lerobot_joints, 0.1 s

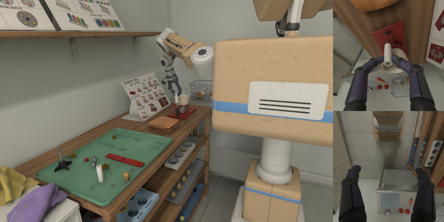R joints 141 -10 -100 90 -68 49 106, 284 15 329, 0 0 -100, 0 100 0, 126, tips 0 -74 146, 0 74 147. L joints -50 125 11 63 -34 41 2, 446 614 169, 29 -10 -95, 30 95 -1, 13, tips 0 14 146, 0 -15 146. Torso joints 545. Base. Camera -770 26 518, 83 46 -33, 47 -88 -5
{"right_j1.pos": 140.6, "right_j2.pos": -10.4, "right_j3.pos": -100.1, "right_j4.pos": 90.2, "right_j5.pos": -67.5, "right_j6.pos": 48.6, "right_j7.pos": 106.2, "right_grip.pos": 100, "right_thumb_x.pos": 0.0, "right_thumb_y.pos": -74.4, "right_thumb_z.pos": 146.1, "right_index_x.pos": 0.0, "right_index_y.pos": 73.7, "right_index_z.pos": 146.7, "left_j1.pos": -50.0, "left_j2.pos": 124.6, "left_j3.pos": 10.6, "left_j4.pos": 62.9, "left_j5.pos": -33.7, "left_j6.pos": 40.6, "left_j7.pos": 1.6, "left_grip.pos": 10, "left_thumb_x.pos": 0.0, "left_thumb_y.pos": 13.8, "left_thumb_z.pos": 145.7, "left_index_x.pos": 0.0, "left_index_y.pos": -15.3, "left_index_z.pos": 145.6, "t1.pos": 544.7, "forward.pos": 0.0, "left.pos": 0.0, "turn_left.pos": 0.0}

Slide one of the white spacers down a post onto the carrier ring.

{"right_j1.pos": 140.6, "right_j2.pos": -10.3, "right_j3.pos": -100.0, "right_j4.pos": 90.4, "right_j5.pos": -67.6, "right_j6.pos": 48.6, "right_j7.pos": 106.3, "right_grip.pos": 100, "right_thumb_x.pos": 0.0, "right_thumb_y.pos": -74.4, "right_thumb_z.pos": 146.1, "right_index_x.pos": 0.0, "right_index_y.pos": 73.6, "right_index_z.pos": 146.8, "left_j1.pos": -53.5, "left_j2.pos": 123.5, "left_j3.pos": 12.1, "left_j4.pos": 63.0, "left_j5.pos": -31.1, "left_j6.pos": 38.5, "left_j7.pos": 2.4, "left_grip.pos": 0, "left_thumb_x.pos": 0.0, "left_thumb_y.pos": 0.1, "left_thumb_z.pos": 140.0, "left_index_x.pos": 0.0, "left_index_y.pos": 5.1, "left_index_z.pos": 136.6, "t1.pos": 544.8, "forward.pos": 0.0, "left.pos": 0.0, "turn_left.pos": 0.0}
